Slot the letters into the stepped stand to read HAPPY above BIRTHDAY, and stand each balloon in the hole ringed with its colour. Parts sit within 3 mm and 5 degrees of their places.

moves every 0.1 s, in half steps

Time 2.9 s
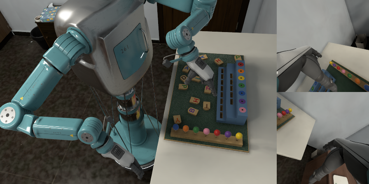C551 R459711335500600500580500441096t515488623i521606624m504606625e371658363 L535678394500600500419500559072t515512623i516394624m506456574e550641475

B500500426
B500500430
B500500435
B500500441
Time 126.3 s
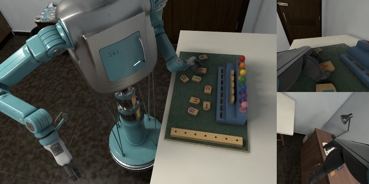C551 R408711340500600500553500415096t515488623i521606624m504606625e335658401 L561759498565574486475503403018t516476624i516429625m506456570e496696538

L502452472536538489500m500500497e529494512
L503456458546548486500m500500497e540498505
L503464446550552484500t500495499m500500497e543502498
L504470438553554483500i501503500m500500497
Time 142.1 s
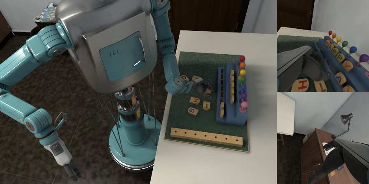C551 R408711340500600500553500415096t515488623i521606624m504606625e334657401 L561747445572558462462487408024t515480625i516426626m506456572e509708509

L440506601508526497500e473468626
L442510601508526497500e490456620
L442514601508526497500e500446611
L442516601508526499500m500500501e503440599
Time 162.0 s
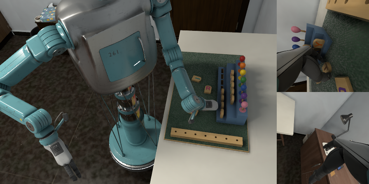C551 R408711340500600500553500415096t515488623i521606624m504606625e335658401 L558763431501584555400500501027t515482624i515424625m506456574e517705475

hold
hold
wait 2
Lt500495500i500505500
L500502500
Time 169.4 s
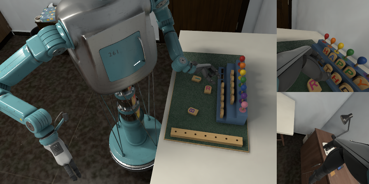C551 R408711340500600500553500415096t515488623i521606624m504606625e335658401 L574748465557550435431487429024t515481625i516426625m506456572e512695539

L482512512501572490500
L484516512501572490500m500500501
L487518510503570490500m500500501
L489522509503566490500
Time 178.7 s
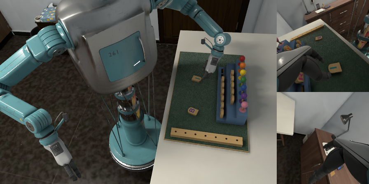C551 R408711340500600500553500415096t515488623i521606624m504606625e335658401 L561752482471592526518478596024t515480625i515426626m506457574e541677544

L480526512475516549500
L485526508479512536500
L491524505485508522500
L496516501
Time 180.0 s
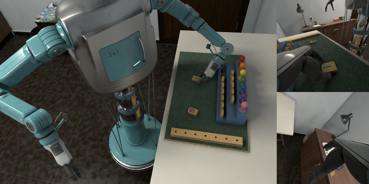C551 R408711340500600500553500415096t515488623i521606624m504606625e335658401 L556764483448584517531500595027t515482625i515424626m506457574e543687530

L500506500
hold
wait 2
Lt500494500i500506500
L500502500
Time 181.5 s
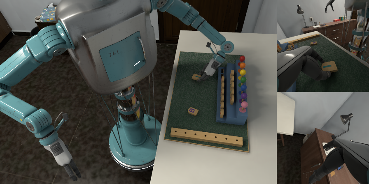C551 R408711340500600500553500415096t515488623i521606624m504606625e335658401 L557759483449585514531502595018t515477624i515431626m507457570e543686532

L509440507454500480500t500493499i500506499m500500497
L517442510442496468500m500500497
L521450511438494464500t501491498i502509498m500500497
L527460512441490458500t501490498i502510498m500500497
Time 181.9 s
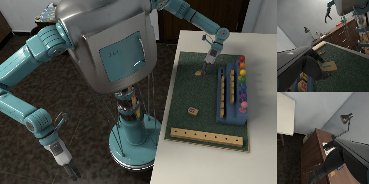C551 R408711340500600500553500415096t515488623i521606624m504606625e335658401 L561748484471593477533532589019t515477625i515430626m507457566e532683544

L529468510445484455500t501489497i502511497
L533476510452478449500t501487497i501512497m500499498
L533484508459476446500t501486497i501514497
L535490507465472443500m500499498
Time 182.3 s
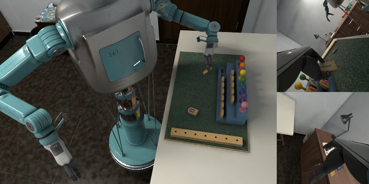C551 R408711340500600500553500415096t515488623i521606624m504606625e335658401 L570743485510584447535547581019t516477624i515431625m507456564e516688547

L538496503473468442500t501488498i502511498
L538504501483462441500t500492499i501507499
L541510497491458442500t500494499i501506499m500500501
L541520495501458446500i501507498
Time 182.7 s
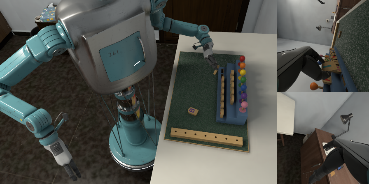C551 R408711340500600500553500415096t515488623i521606624m504606625e335658401 L580744485557564448531542586019t515477625i515430626m507455563e499696540

L541530493508460451500t501493498m500500502e448534439
L535538493511470465500t501491498i501508498m500500501
L527536493507482481500t501489498i501509498
L517524496503492490500t500491499i501508499m500500499
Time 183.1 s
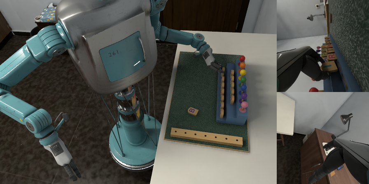C551 R408711340500600500553500415096t515488623i521606624m504606625e335658401 L587750484577552464522531593019t516477624i515430625m507455564e493702528

Lt500493499i501506499
Lt500494499m500500501
hold
hold
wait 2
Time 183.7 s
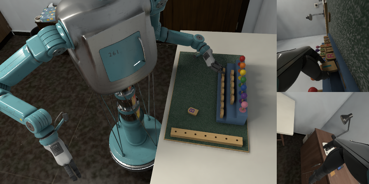C551 R408711340500600500553500415096t515488623i521606624m504606625e335658401 L588751484578552465522530593020t516477624i515430626m507455565e494702527

L498502502
L498506502500498502500
L498508502
L498508502
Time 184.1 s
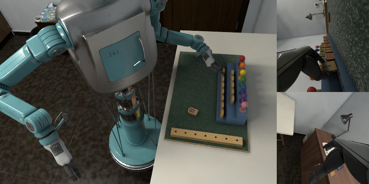C551 R408711340500600500553500415096t515488623i521606624m504606625e335658401 L587752485578552465521530593020t516477624i515430626m507455565e493702527

L500506502
L500504502502500498500
L500504500506500499500
L498506498512500498500
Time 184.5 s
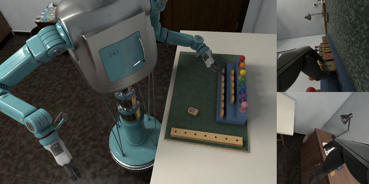C551 R408711340500600500553500415096t515488623i521606624m504606625e335658401 L587753485578553467521528594020t516477624i515430626m507455565e493702527

L499508496512500498500
L499512496508500497500
L501510496
L500506498
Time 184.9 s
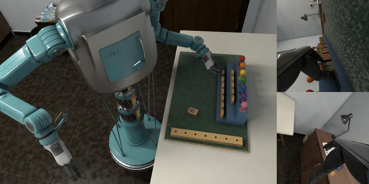C551 R408711340500600500553500415096t515488623i521606624m504606625e335658401 L587755484579553469522522595019t516477624i515430625m507455565e493703526

hold
hold
hold
L500500502i500506499
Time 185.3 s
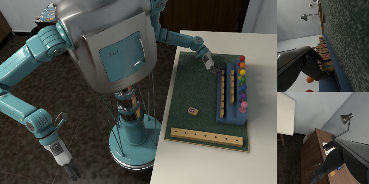C551 R408711340500600500553500415096t515488623i521606624m504606625e335658401 L587755484579553469522522595020t516477624i515430625m507455565e493703526

Lt500498500i500502500
L501500504t500501500i500499500
L499496504
L491480505t500502500i500498500
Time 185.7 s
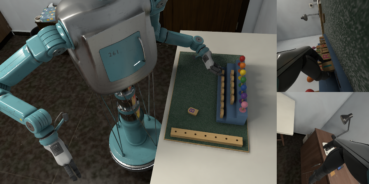C551 R408711340500600500553500415096t515488623i521606624m504606625e335658401 L587754485579553469522522595021t516478625i515428626m507455565e493702527

L482466502501502504500t500503500i500498500
L468462486504512515500t500502500m500500501
L456468468509522527500m500501505e517460573
L443478444514528534500m500500506e544446593
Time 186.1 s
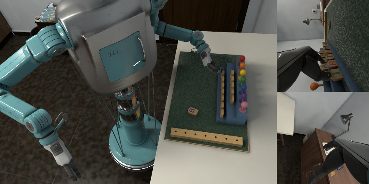C551 R408711340500600500553500415096t515488623i521606624m504606625e335658401 L579747480568564465528521594024t516480625i515427626m507456568e491698535

L431490426517528537500m500500506e558450578
L423498413520524533500m500500504e557470542
L421502407522520529500m500501503e558486518
L422506405523514523500
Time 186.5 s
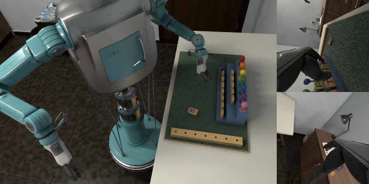C551 R408711340500600500553500415096t515488623i521606624m504606625e335658401 L563748462546582467539515591024t516480625i515426626m507457573e502690546

L422510403522510519500
L420514403520504515500e492548434
L420516403519500511500e467558415
L423522407517494506500e461550414
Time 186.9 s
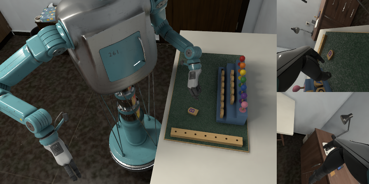C551 R408711340500600500553500415096t515488623i521606624m504606625e335658401 L546751442537590478540506591024t516480625i515426626m507457574e502699535

L431528414516490504500e475536428
L446530434510490501500e489522448
L465530457504492499500e494514467
L483520480502496498500e498506486
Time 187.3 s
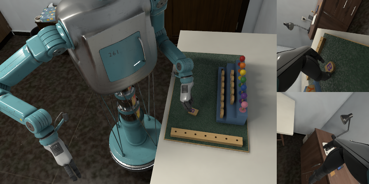C551 R408711340500600500553500415096t515488623i521606624m504606625e335658401 L536758430538591486534500594024t516480625i515426626m507457574e499704523

hold
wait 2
L500500500
hold
hold
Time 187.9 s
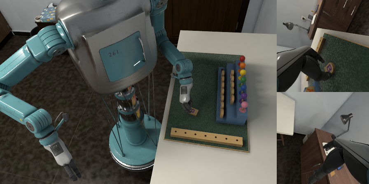C551 R408711340500600500553500415096t515488623i521606624m504606625e335658401 L536758430538591486534500594024t516480625i515426626m507457574e499705522

L500514500t499502500i500497500e515498506
L502526502e529496510
L502530502t500502500
L500524502
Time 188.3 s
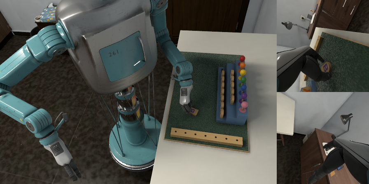C551 R408711340500600500553500415096t515488623i521606624m504606625e335658401 L536763430538591486534500594027t515482625i515423626m507457574e502704523

L498516500t500501500
L500506500
hold
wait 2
Lt500497500i500504500
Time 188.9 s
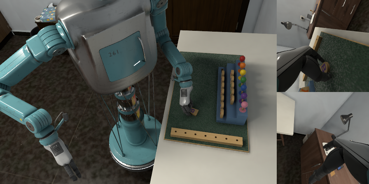C551 R408711340500600500553500415096t515488623i521606624m504606625e335658401 L536764430538591486534500594028t515483625i515423626m507457574e503704523

L500502500t500494500i500506500
Li500506500
L500502500500502500500t500495500i500507500
Lt500495500i500507500
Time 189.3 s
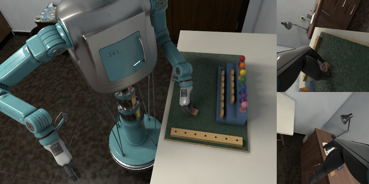C551 R408711340500600500553500415096t515488623i521606624m504606625e335658401 L536764430538591486535500594021t515478625i515428626m507457574e503704523

Lt500499499i500503499
Lt501494499i502507498
L500498500t501489498i502512497m500500497
L500482500t501487497i502513497
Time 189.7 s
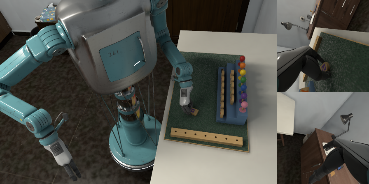C551 R408711340500600500553500415096t515488623i521606624m504606625e335658401 L536764430538591486535500594019t515478624i515430625m507457574e503704523

L502462500502502498500t501489498i501511498m500500497
L505440507513514494500t501494499i501507499m500500497
L510428513524526487500i501506499m500500497
L519424525535538482500i501507499m500500497e576494492
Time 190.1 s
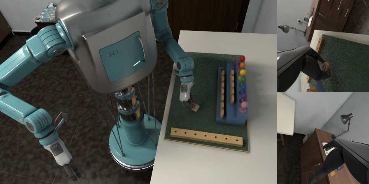C551 R408711340500600500553500415096t515488623i521606624m504606625e335658401 L537753431541591490543490590019t515477624i515430626m507457569e508704524

L527430538543546479500t500492498i500509498m500500497e593488484
L534438547547552478500t500491498i501510498m500500497e603480481
L539448554550552476500t500489498i501511498m500500497
L543458560550552476500t501488498i502512497
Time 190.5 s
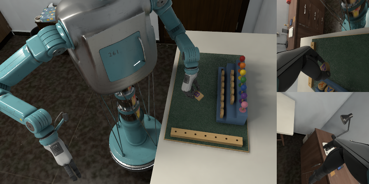C551 R408711340500600500553500415096t515488623i521606624m504606625e335658401 L544740441553585501566457562018t515477624i515430626m507457565e528700522

L546464563550552476500t501487497i502514496m500499498
L548472565551552476500
L548478567551552476500i502513497m500499499
L549484569550554476500e554458507
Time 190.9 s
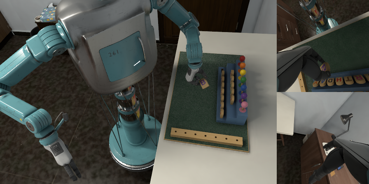C551 R408711340500600500553500415096t515488623i521606624m504606625e335658401 L554733455569573507571431516019t515477624i515431625m507456563e544691521

L551488571550552476500
L551494571550552476500
L553500570550552476500
L553506570550552476500t501491498i500509498
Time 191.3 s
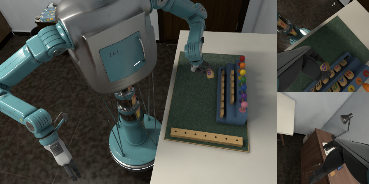C551 R408711340500600500553500415096t515488623i521606624m504606625e335658401 L565731469581558501555424465019t515477624i516431625m507455563e553681525

L553510572548550476500t501494499i500505499
L553516570548550476500m500500501
L556522568548552476500i501506499
L554530566549552478500i501507499
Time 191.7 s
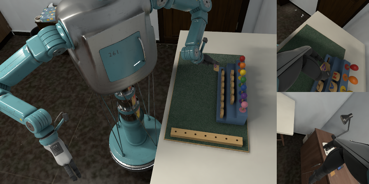C551 R408711340500600500553500415096t515488623i521606624m504606625e335658401 L576734483588546487522437426019t515477624i515430625m507455564e558672529

L554540564549550478500t500492498i501508498
L552552553545548478500t500491498i501510498
L549562543539546479500t500489498i501511498m500500499
L537562527526530487500t501488498i501512498
